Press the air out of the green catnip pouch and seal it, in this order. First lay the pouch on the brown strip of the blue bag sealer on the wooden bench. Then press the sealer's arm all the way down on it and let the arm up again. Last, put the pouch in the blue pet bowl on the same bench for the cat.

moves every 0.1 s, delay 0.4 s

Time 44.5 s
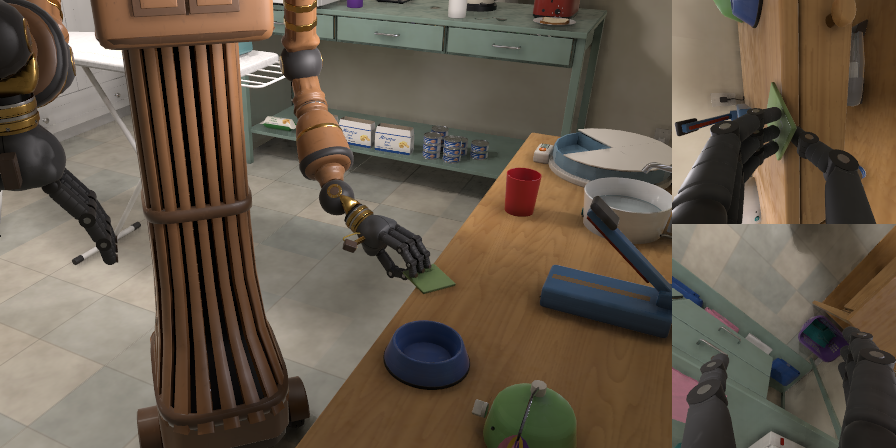C528 R417590408500600500596500530126t500425645i523574647m500574647r477574647e393558486 L540673531567541438470591528008t500514645i523488646m500488646r477488647e480592627

Lt500491497i500502499m500501499r500503499
Lt500487495i500504498m500503498r500506498
hold
Li500505498m500505498
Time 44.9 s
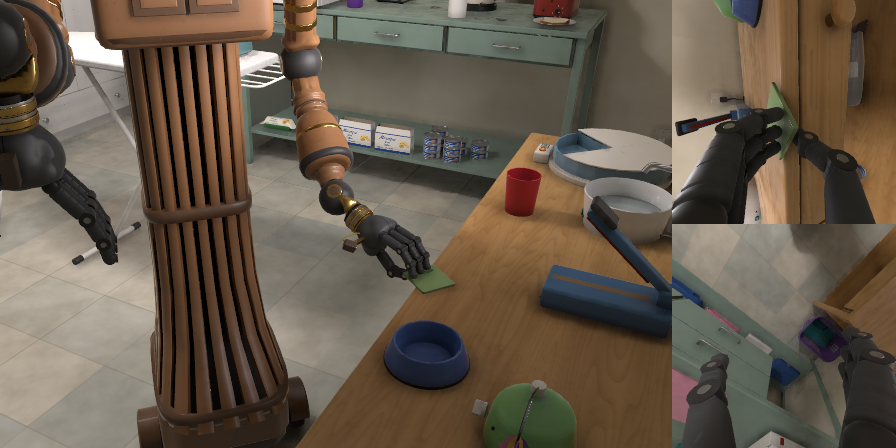C528 R417590408500600500596500530126t500425645i523574647m500574647r477574647e393558486 L540674531567541438470591528006t500515645i523491647m500491647r477491647e480592627

Lr500506497
hold
hold
L500488500
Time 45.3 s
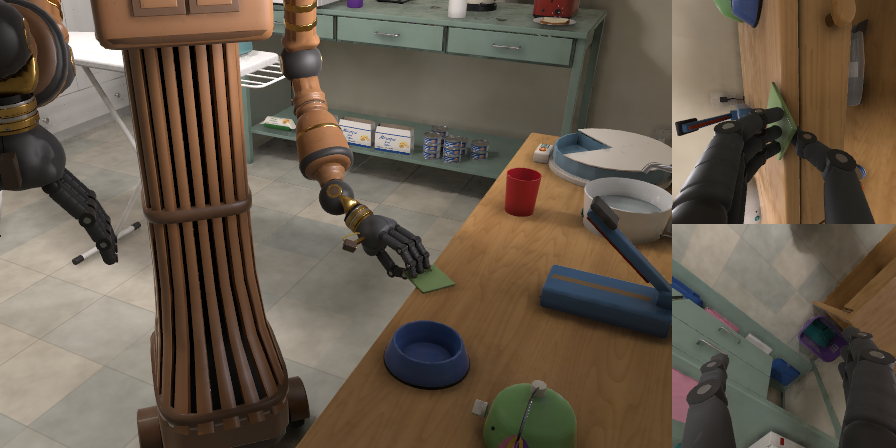C528 R417590408500600500596500530126t500425645i523574647m500574647r477574647e393558486 L540673531567541438470591528004t500512644i523490646m500490646r477491647e480592627

L501476499
L509468497500499500500
L520463495500498500500t500493497i500506498m500505498r500507498
L530465490500496501500
L538472487500495501500
L543479486500495500500
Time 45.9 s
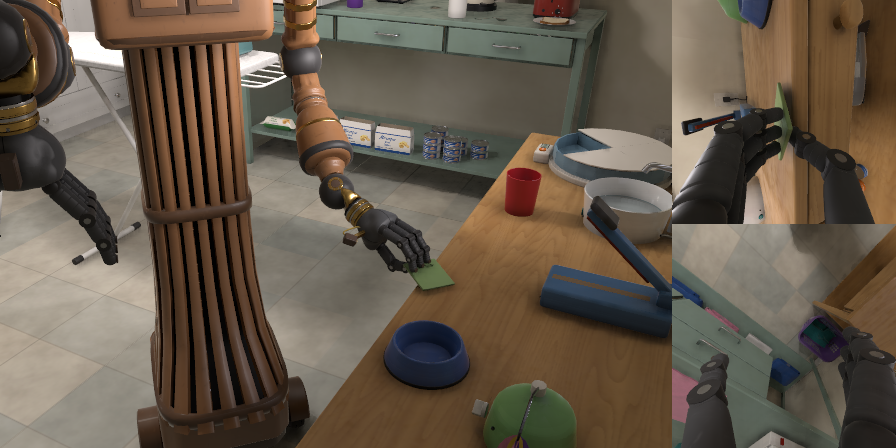C528 R417590408500600500596500530126t500425645i523574647m500574647r477574647e393558486 L540670531567541438470591528002t500510644i523490646m500490646r477491646e480590630

L544485486501494500500
L545493485501494501500
L546499484500494501500
L547502485500493501500
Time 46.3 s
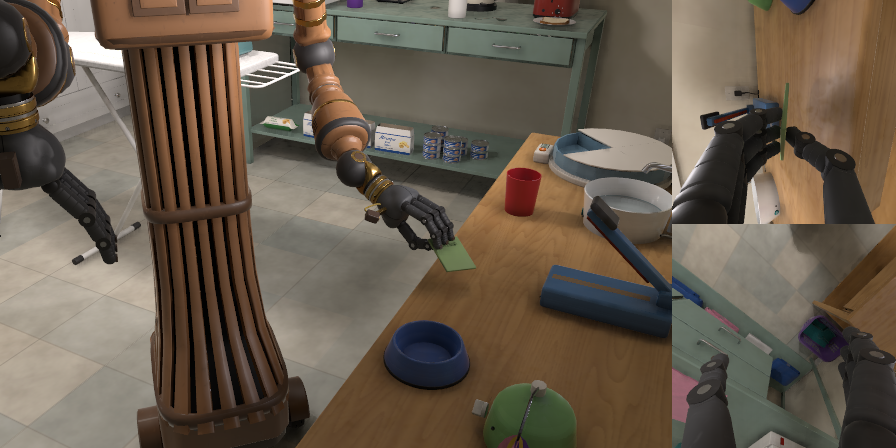C528 R417590408500600500596500530126t500425645i523574647m500574647r477574647e393558486 L550655528570541441468591526001t500509643i523490647m500491646r477491647e490589633

L546503485501493501500
L542503486501494500500
L536503489501495500500t500495498i500507497r500507497
L527502492500497501500
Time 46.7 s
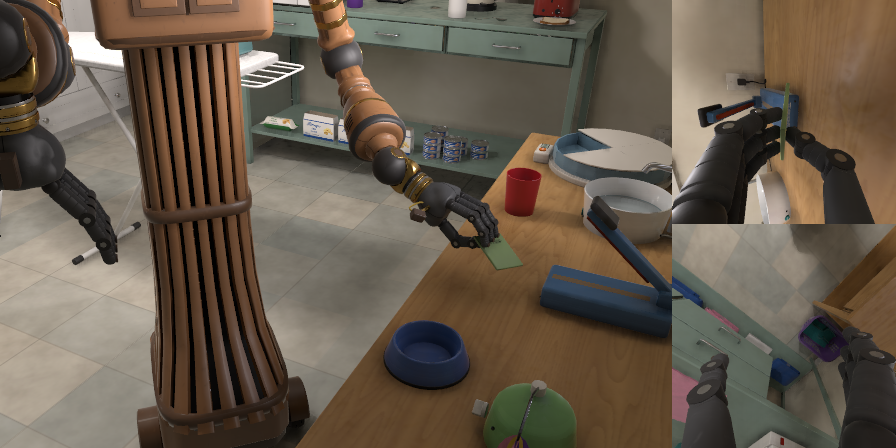C528 R417590408500600500596500530126t500425645i523574647m500574647r477574647e393558486 L573650521574542448465591524001t500509643i523490647m500491646r477491647e505590625

L517501495500498501500
L508500498
hold
hold
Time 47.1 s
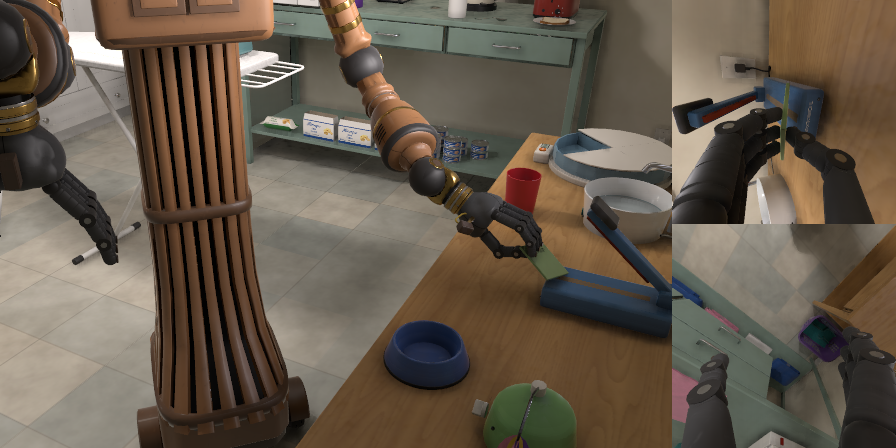C528 R417590408500600500596500530126t500425645i523574647m500574647r477574647e393558486 L593652515579543456462590521001t500509643i523490647m500491646r477491647e515590612

hold
hold
L500504500
L500509500
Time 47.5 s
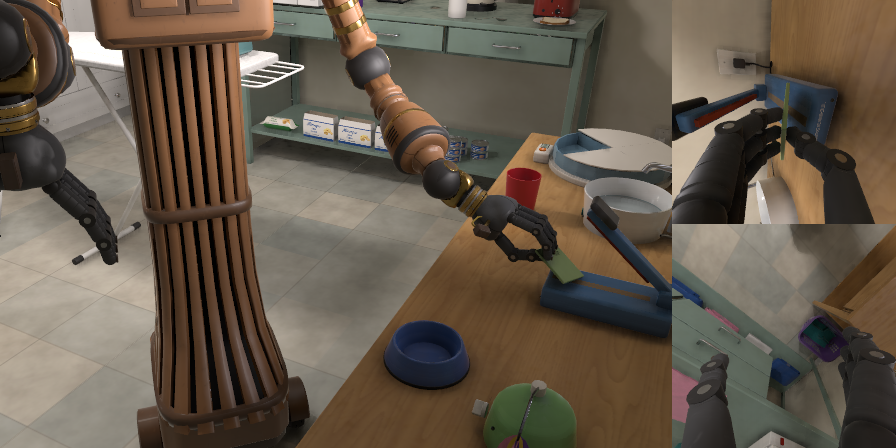C528 R417590408500600500596500530126t500425645i523574647m500574647r477574647e393558486 L597652514579544457461590521001t500510643i523491647m500491646r477492647e518590609

L500511500
L500512500
L499511500
L499511500
L500511500
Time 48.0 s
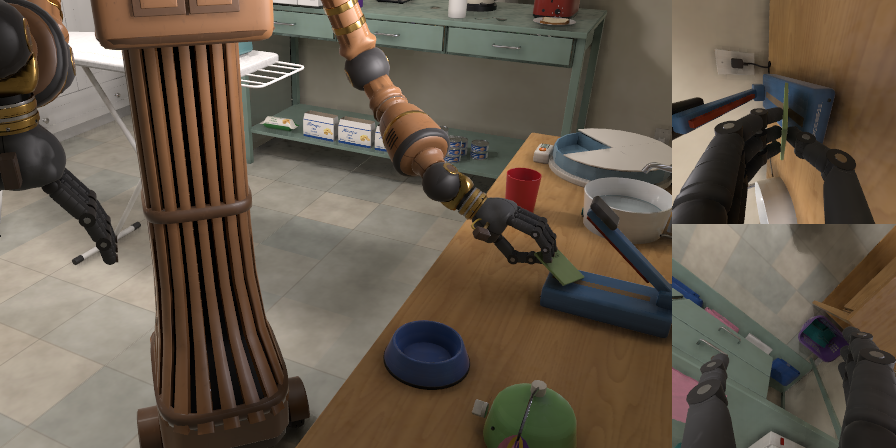C528 R417590408500600500596500530126t500425645i523574647m500574647r477574647e393558486 L597654514579544457461590521001t500510643i523491646m500491646r477492647e517591608

L500510500t500494498i500504499m500503499r500505498
L499506500501500501500t500497499i500501500m500501500r500502499
L499502501501500502500t500500499i500499500m500499500r500499500
L499501501501500503500t500501499i500497500m500497500r500498500
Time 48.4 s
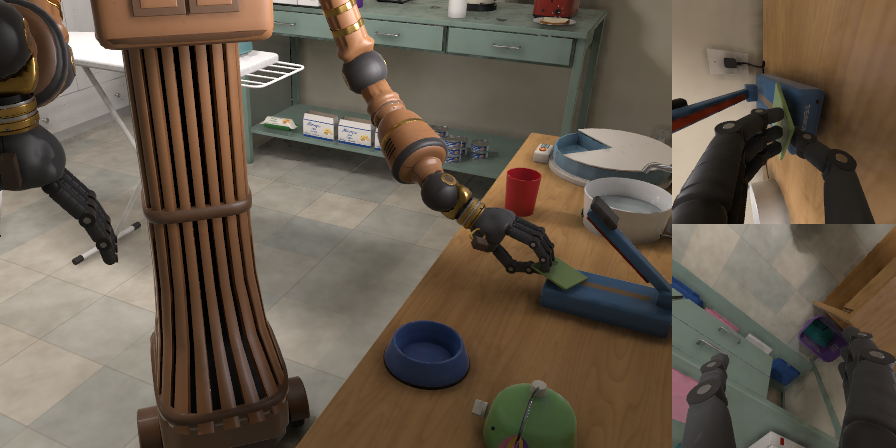C528 R417590408500600500595500530126t500425645i523574647m500574647r477574647e393558486 L597659514579544457461590521002t500511644i523491646m500491646r477492646e516592605

L499501502502500503500t500498499i500499500m500499500r500500501
L499502502502500503500t500499499i500499500m500499500r500499500
L499502501502500503500t500503500i500496500m500496500r500497500
L499503501502500503500t500510500i500490500m500490500r500490499
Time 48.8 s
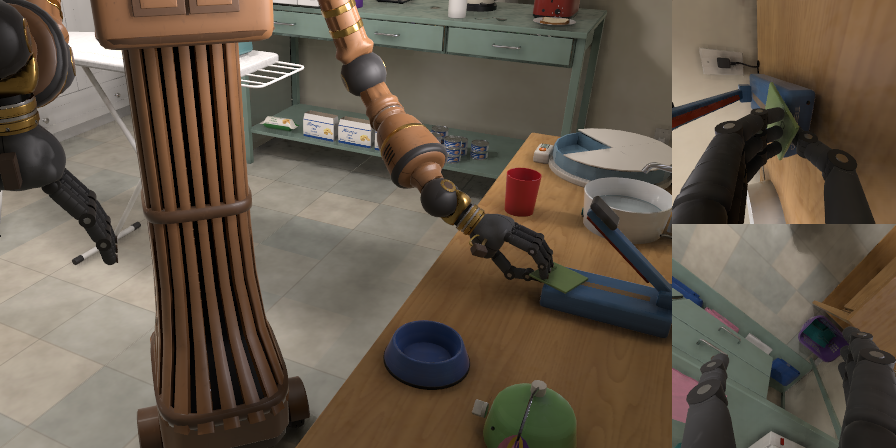C528 R417590408500600500595500530126t500425645i523574647m500574647r477574647e393558486 L597662514579545458460589521005t500514645i523491646m500491646r477491646e516592603

L499503501501500504500t500506500i500494500m500494500r500493499
L499502501501500504500t500510500i500488499m500488500r500487499
L499501501502500503500t500504500i500494499m500494500r500493499
L498501501502500503500t500507500i500493500m500492500r500492500
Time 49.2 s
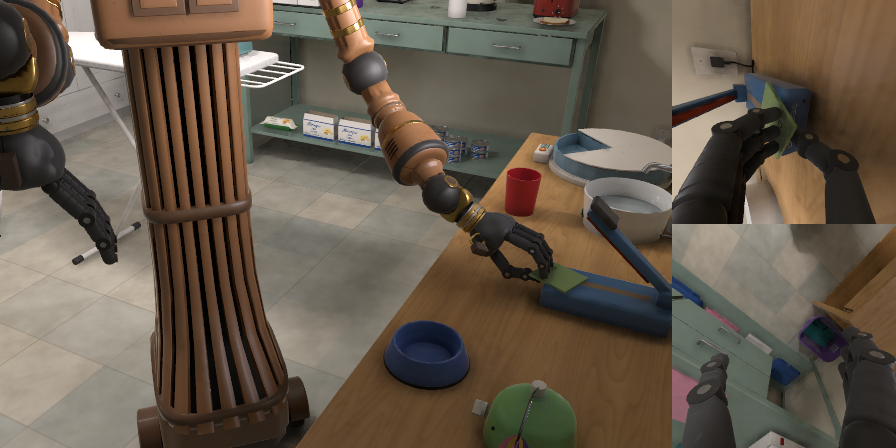C528 R417590408500600500596500530126t500425645i523574647m500574647r477574647e393558486 L596663514577549459457587524009t500514645i523487647m500488646r477488647e516592604

L498501500502500503500m500497500r500497500
L498501501502500503500t500507500i500495501m500495500r500496501
L499501501502500503500t500505500m500497500
L499501501501500502500
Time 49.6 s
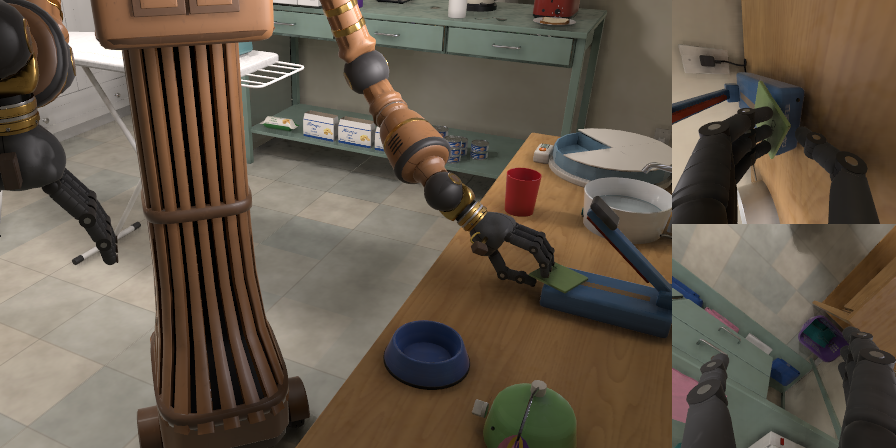C528 R417590408500600500596500530126t500425645i523574647m500574647r477574647e393558486 L596664515574554460452584526028t500523645i523477646m500477646r477476646e517591604

L500501500500500501500
L500502500
L500503500
L503502498
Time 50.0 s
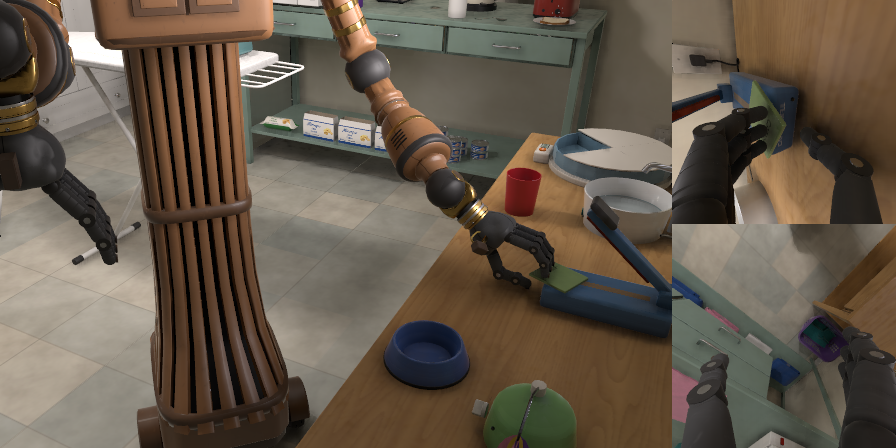C528 R417590408500600500596500530126t500425645i523574647m500574647r477574647e393558486 L595665515572558462449581528038t500528645i523473647m500473646r477473646e518591605

L506501497
L508501496
L509501496i500501499
L508501496
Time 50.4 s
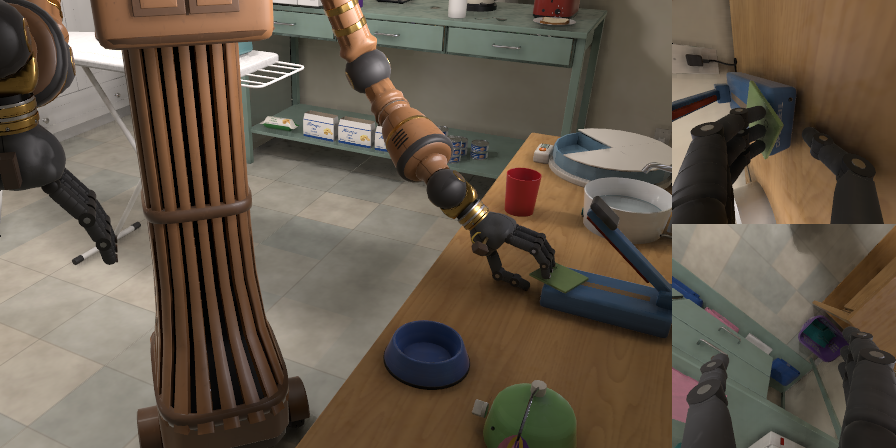C528 R417590408500600500596500530126t500425645i523574647m500574647r477574647e393558486 L595666515571559462448580528042t500531645i523470647m500471646r477471647e518591604

L506501497
L504501498i500501500r500501499
Lm500501500
Li500502500r500502499
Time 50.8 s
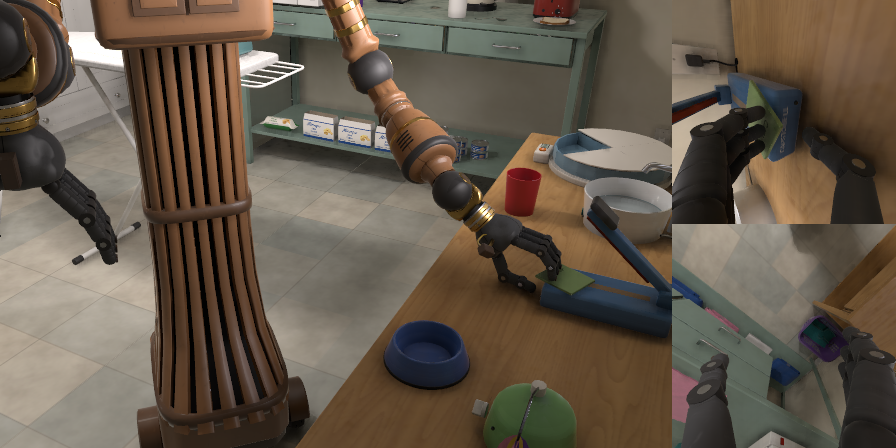C528 R417590408500600500596500530126t500425645i523574647m500574647r477574647e393558486 L598666513571559462448581528042t500531645i523470647m500470646r477470647e519591601

Lr500502500
L500499501t500505500i500497500m500496500r500497500
L500490502501500502500t500509500i500491500m500490500r500491500
L499481502502500504500i500489500m500489500r500490500
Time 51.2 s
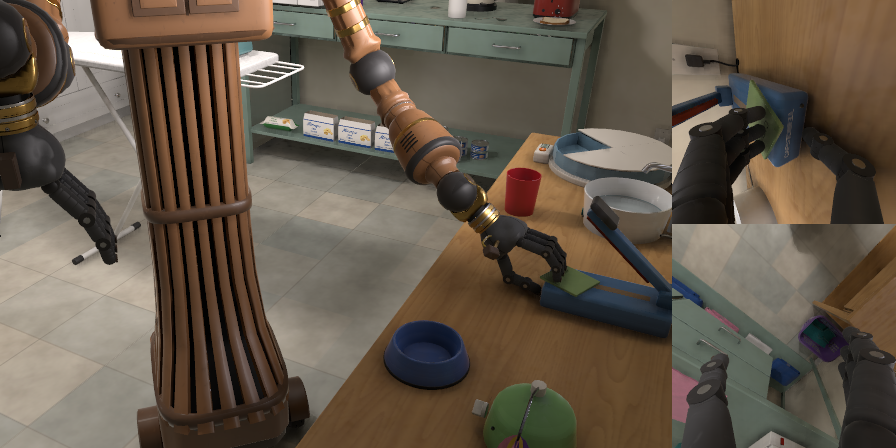C528 R417590408500600500596500530126t500425645i523574647m500574647r477574647e393558486 L600666512571559462448581528042t500531645i523471646m500471646r477470646e520590600

L495478504505500508500i500493500m500494500r500493500
L490478506507500513500
L488477507508500516500
L489473506509500516500
L494462503508500514500
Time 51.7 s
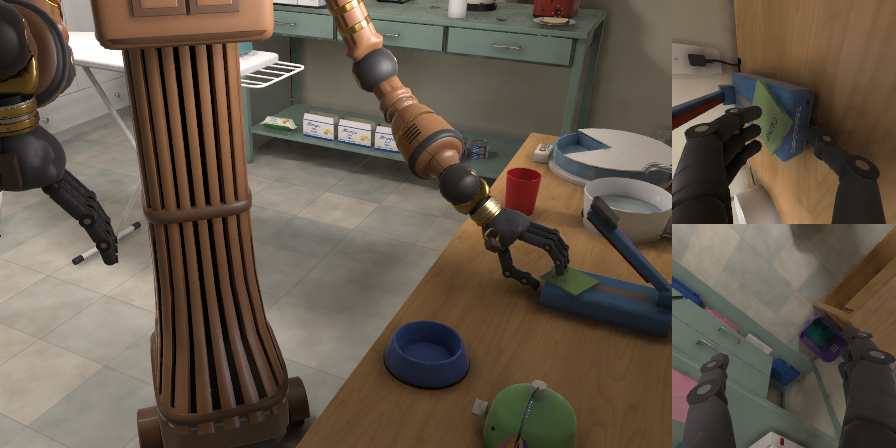C528 R418590408500600500596500530126t500425645i523574647m500574647r477574647e393558486 L599662513569562463445578529055t500536645i523465646m500464647r477464646e522589603

L499452500506500511500
L502448499505500509500
L505448498504500507500
L510451495504500506500
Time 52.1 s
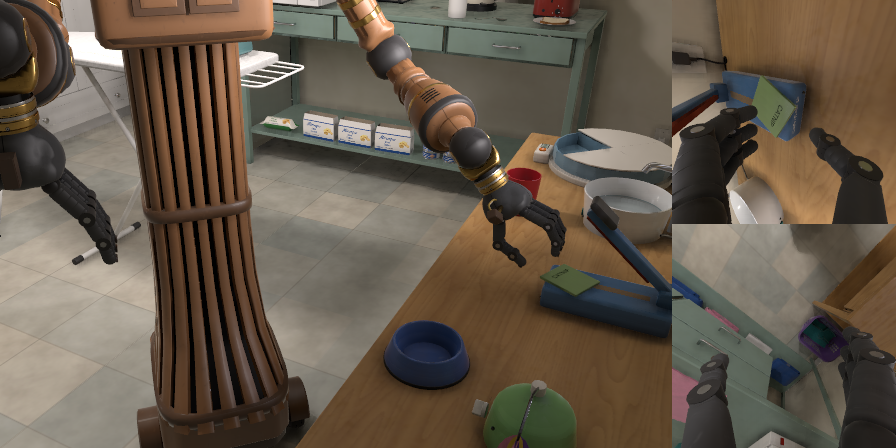C528 R417590408500600500596500530126t500425645i523574647m500574647r477574647e393558486 L595653516556577470432564536060t500539645i523462646m500461646r477462646e531583609

L516458491503500506500
L524477487502500504500
L530495484
L528508485
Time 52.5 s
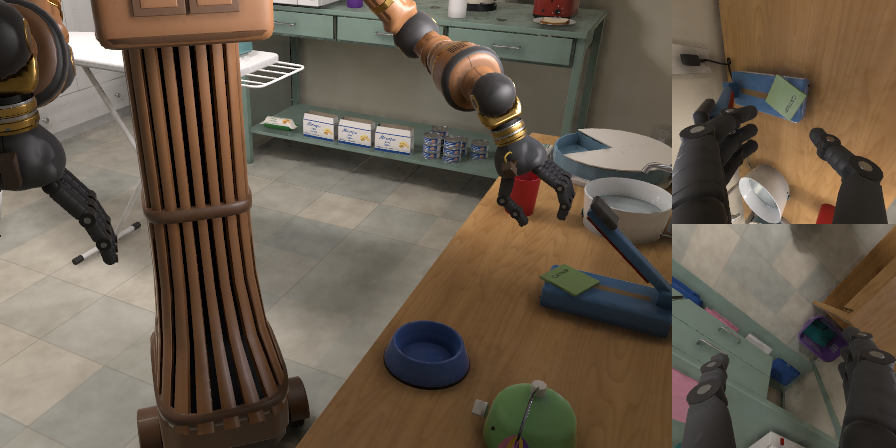C528 R417590408500600500595500530126t500425645i523574647m500574647r477574647e393558486 L595630516542588477423548541060t500539645i523462646m500461646r477462646e546571611

L520514489
L503519499
L487522508
L481524511r500501500
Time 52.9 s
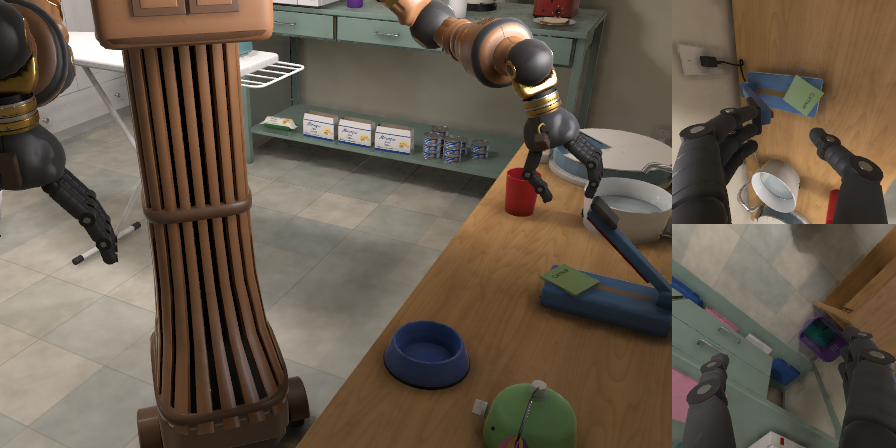C528 R417590408500600500596500530126t500425645i523574647m500574647r477574647e393558486 L604619510537591480420542543060t500539645i523462646m500461646r477462646e551567602

L482525511
L484527509m500501500
L485528508
L488525507
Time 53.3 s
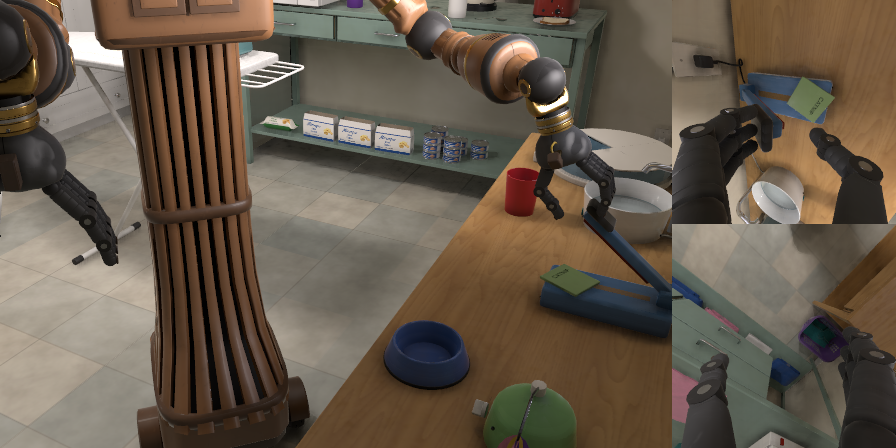C528 R418591408500600500596500530126t500425645i523574647m500574647r477574647e393558486 L608626508537591480420542543060t500539645i523462646m500461646r477461646e548571598

L491521505
L494516504
L496512502
L498509501
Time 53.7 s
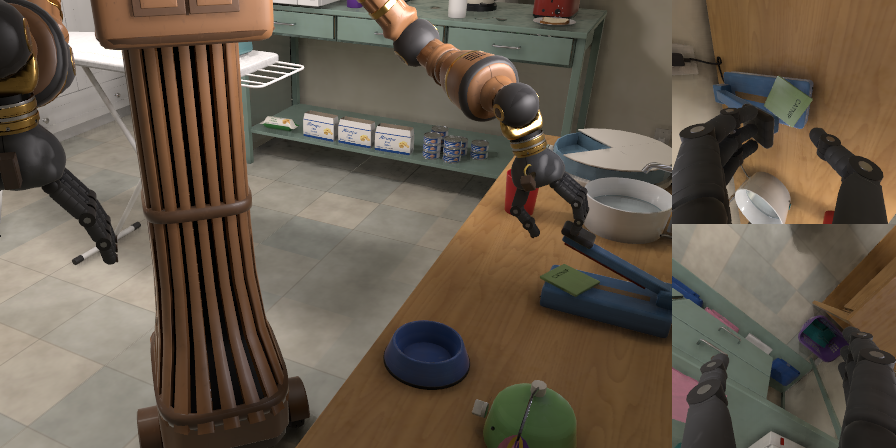C528 R417590408500600500596500530126t500425645i523574647m500574647r477574647e393558486 L599639513537591480420542543060t500539645i523462646m500461646r477462646e542576603

L498508501
L498507501
L498507501
L499505501
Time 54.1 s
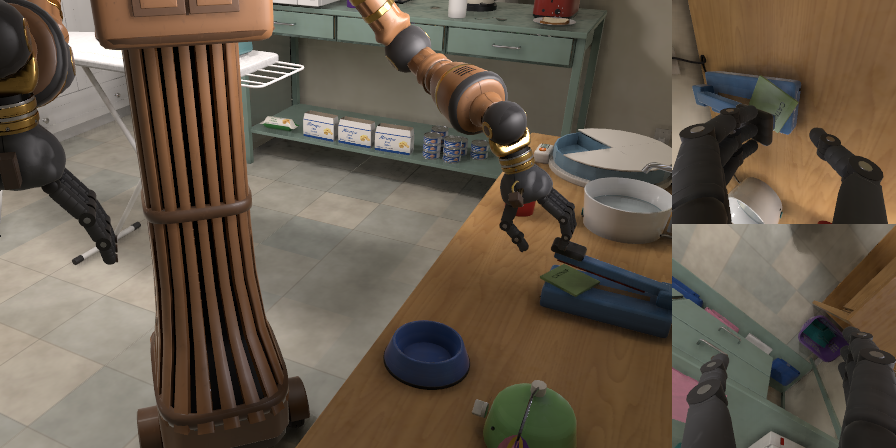C528 R417590408500600500596500530126t500425645i523574647m500574647r477574647e393558486 L596647515537591480420542543060t500539645i523462646m500461646r477462646e539579603

L500504501
L500504501
L499504500m500501500
L499504500
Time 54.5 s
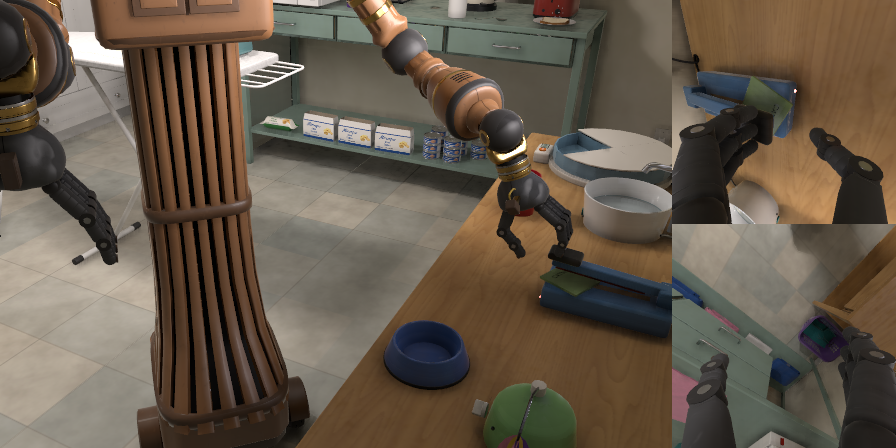C528 R417590408500600500595500530126t500425645i523574647m500574647r477574647e393558486 L596650515537591480420542543060t500539645i523462646m500462646r477462646e537580602

L499504500
L499504501
L499504501
hold
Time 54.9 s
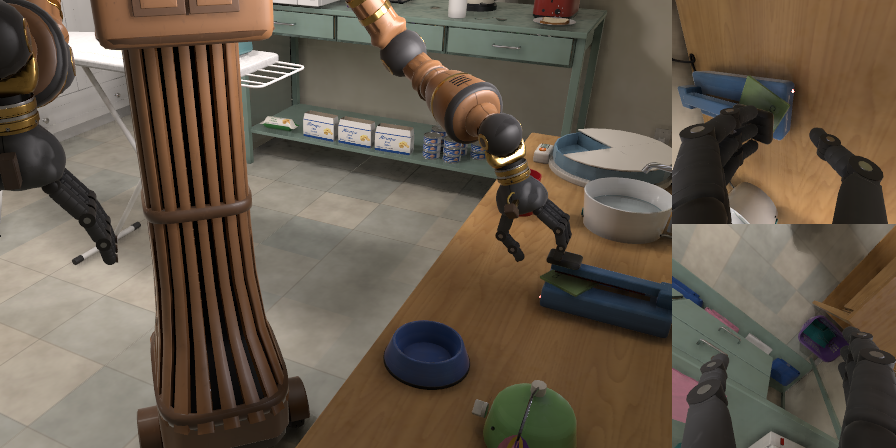C528 R417590408500600500595500530126t500425645i523574647m500574647r477574647e393558486 L595653515537591480420542543060t500539645i523462646m500462646r477462646e536581602

Lm500502500
Li500501501m500503501r500501501
hold
L501500500
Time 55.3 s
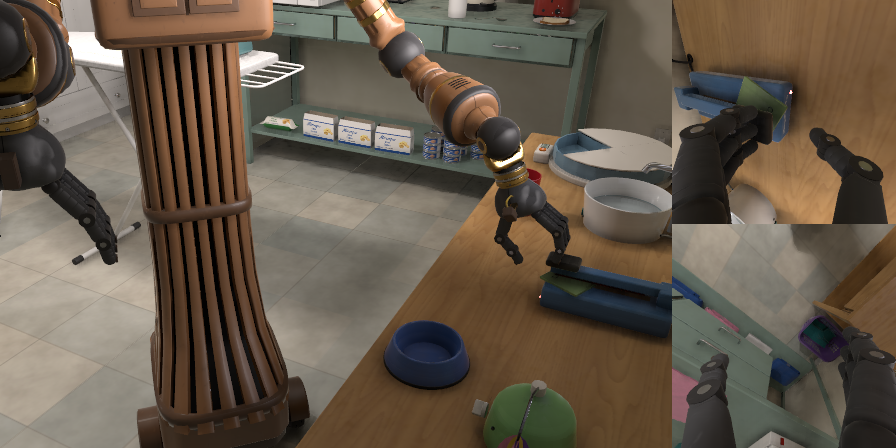C528 R417590408500600500596500530126t500425645i523574647m500574647r477574647e393558486 L595654515538590480420543543060t500539645i523461646m500461646r477461646e535581602

L502491499
L505480498i500501500m500503500r500501500
L509469496
L511463494m500501499
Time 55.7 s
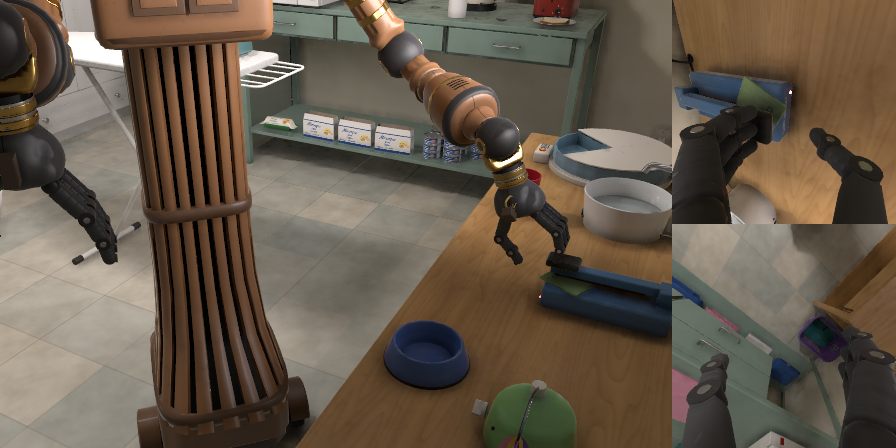C528 R417590408500600500596500530126t500425645i523574647m500574647r477574647e393558486 L595654515538590479421543543061t500539645i523461647m500461647r477461647e535582602

L515462492
L518465491
L518470490
L518474490m500499500
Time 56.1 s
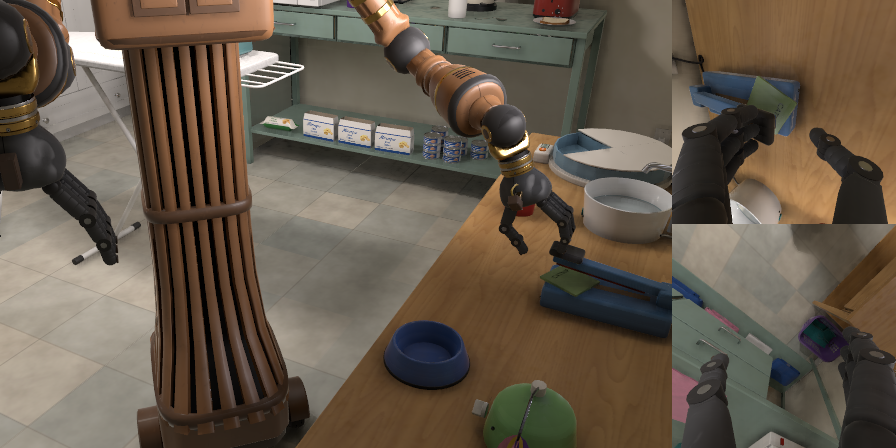C528 R418590408500600500596500530126t500425645i523574647m500574647r477574647e393558486 L597646514537590480420543543058t500539645i523462647m500463647r477462647e539578603

L517478491
L513481493m500499500
L500483500m500499500
L486484508t500496500i500504500m500504500r500504500
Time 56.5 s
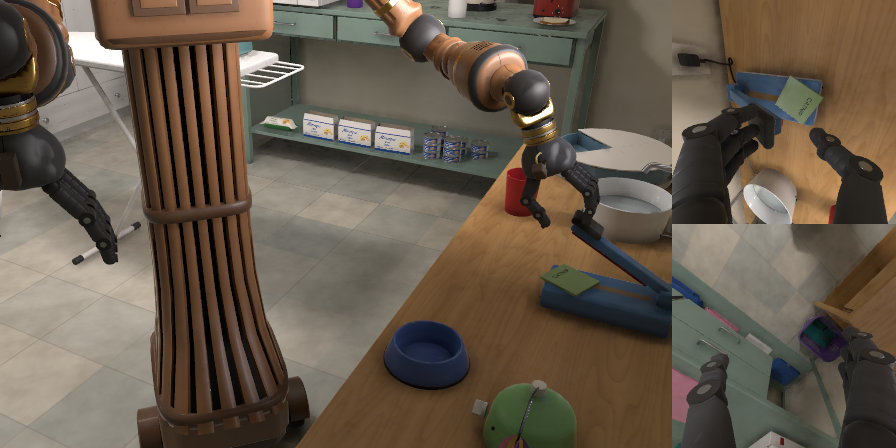C528 R417590408500600500596500530126t500425645i523574647m500574647r477574647e393558486 L604630510537591480420542543058t500539645i523462647m500464646r477462647e547572600

L472491516t500495500i500505500m500505500r500505500
L464501521499500499500i500505500r500505500
L472521516498500497500t500495500i500505500m500505500r500505500
L484540508497500495500t500495500i500505500m500504500r500505500
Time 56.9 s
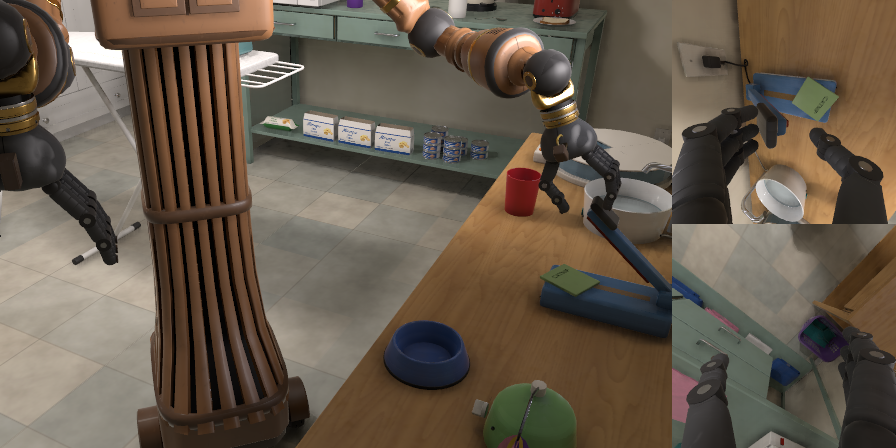C528 R417591408500600500595500530126t500425645i523574647m500574647r477574647e393558486 L609622508537591480420542543059t500539645i523462647m500463646r477462647e550569597

L491549504497500495500t500497500i500502500m500501500r500502500
L495550503497500494500t500491499i500505499m500505500r500505499
L498546501496500493500t500498500i500502500m500501500r500502500
L499541500496500492500t500494499i500505499m500504500r500505499
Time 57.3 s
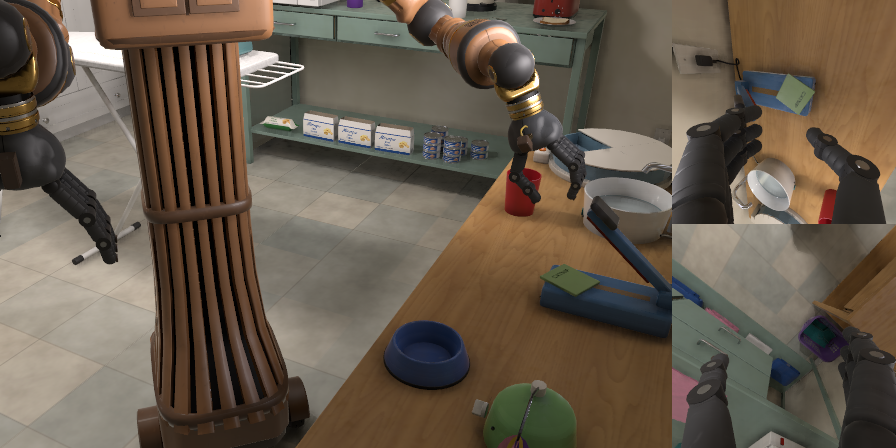C528 R417590408500600500596500530126t500425645i523574647m500574647r477574647e393558486 L596623515540589478422545542050t500535645i523467647m500467646r477467647e550567610

L502532498495500491500t500502500i500499500m500499500r500499500
L505524496494500490500i500499500r500499500
L507518494494500489500m500499500
L507514494494500489500
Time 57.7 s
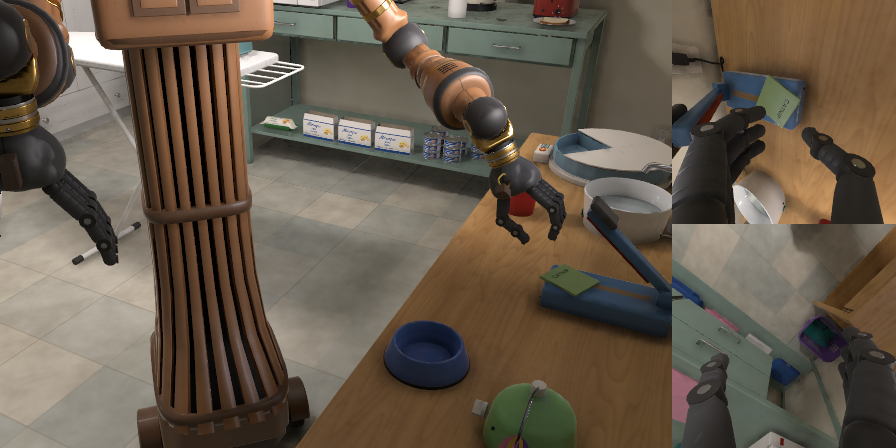C528 R418591408500600500596500530126t500425645i523574647m500574647r477574647e393558486 L594645516548584474426554540040t500529645i523471647m500471647r477471647e536579610

L507512494494500490500
L507512495495500490500
L505510496496500492500
L503507496496500494500
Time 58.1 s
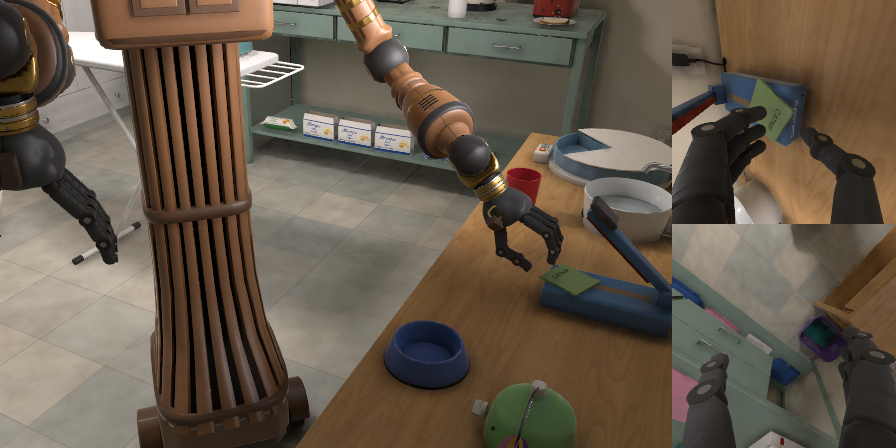C528 R417590408500600500595500530126t500425645i523574647m500574647r477574647e393558486 L596656514559574468435567535041t500530644i523471647m500471647r477471647e527586606

L502504498
hold
hold
hold
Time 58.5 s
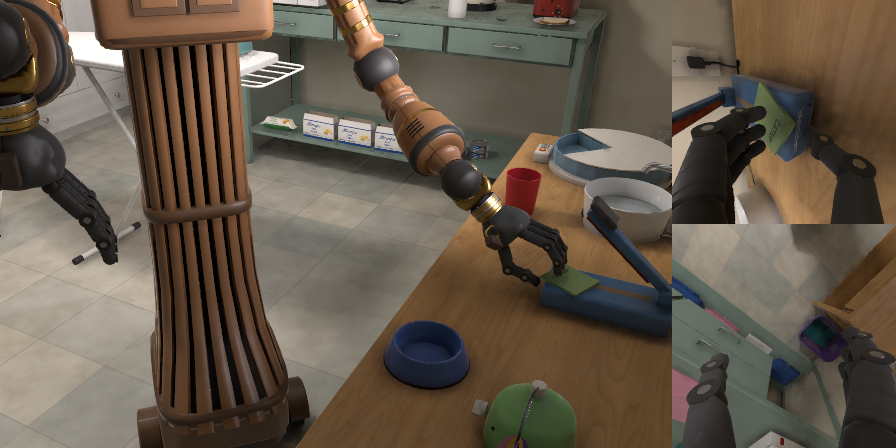C528 R417590408500600500596500530126t500425645i523574647m500574647r477574647e393558486 L599661512568563464444577530042t500531645i523471647m500471647r477471647e522589602

hold
L500504500
L500509500
L500508501
L500504501
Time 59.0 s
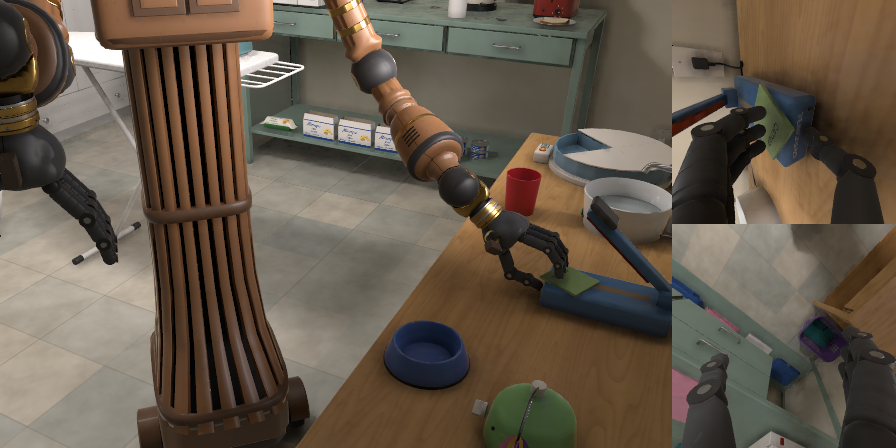C528 R417590408500600500596500530126t500425645i523574647m500574647r477574647e393558486 L600663511571560462447580528042t500531645i523471647m500471647r477471647e521590601

L496503503
L493502504
L492501505
L491501506i500502500r500502500
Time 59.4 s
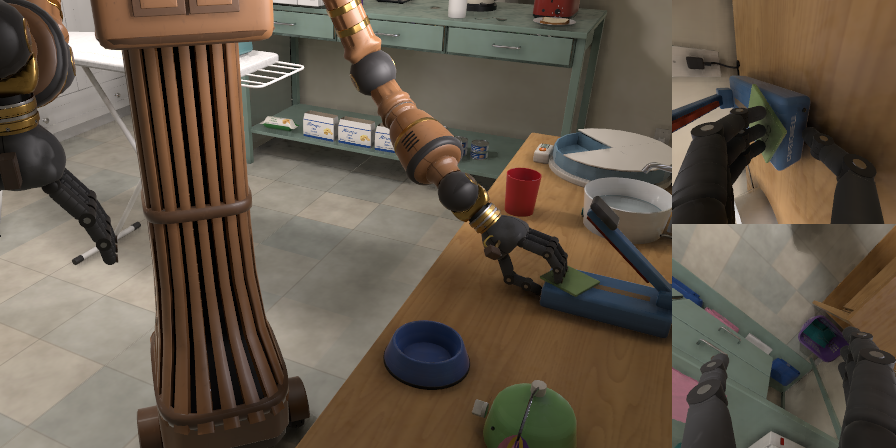C528 R417590408500600500596500530126t500425645i523574647m500574647r477574647e393558486 L600665511571560462447580528042t500531645i523471647m500471647r477471647e520590599

L491501506m500502500
L492501505
L495501503i500503499r500503499
Lm500503499
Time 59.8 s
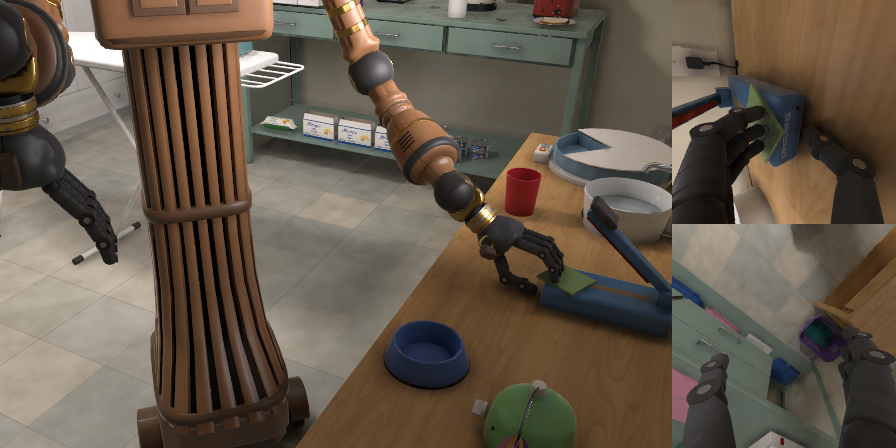C528 R417590408500600500596500530126t500425645i523574647m500574647r477574647e393558486 L598666512571560462448580528043t500531645i523470647m500470647r477470647e519591601

L499501501i500503499r500503499
hold
Lm500503500
hold
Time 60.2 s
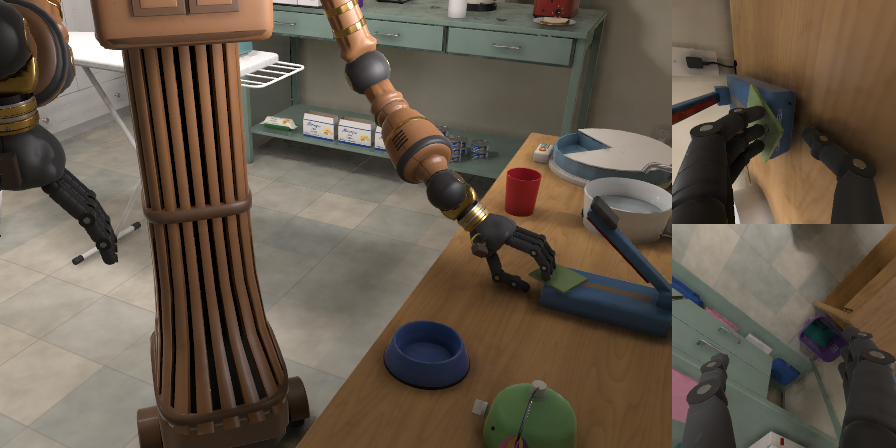C528 R417590408500600500596500530126t500425645i523574647m500574647r477574647e393558486 L595666514571559462448580528043t500531645i523470647m500470647r477470647e518591603

Lt500499500i500501500m500501500r500502500
L500499501500500499500t500498500
L501496500499500498500t500495499i500503499m500503499r500503499
L501496499498500497500
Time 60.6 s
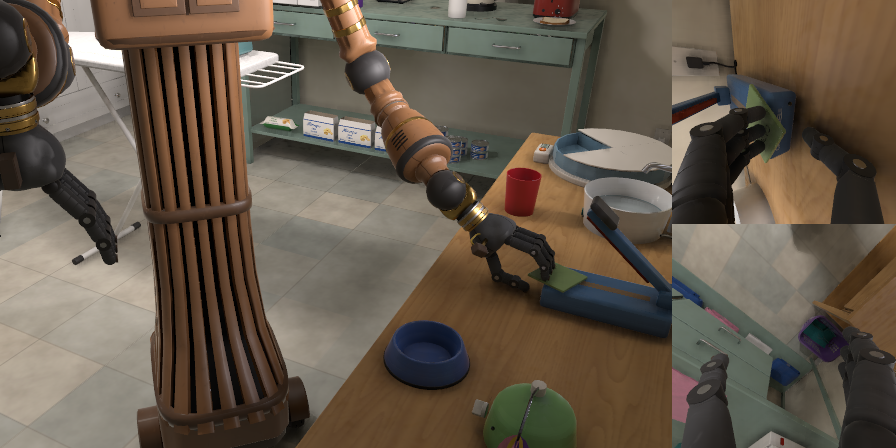C528 R417590408500600500595500530126t500425645i523574647m500574647r477574647e393558486 L595666514571559462448580528042t500531645i523471646m500471646r477470646e518591603

L502497499498500497500t500495499i500503500m500503500r500503500
L502498500499500497500t500501501i500499501m500500501r500499501
L502497499499500497500t500497501i500505501m500504501r500503501
L501498499498500497500i500504500m500504500r500504500
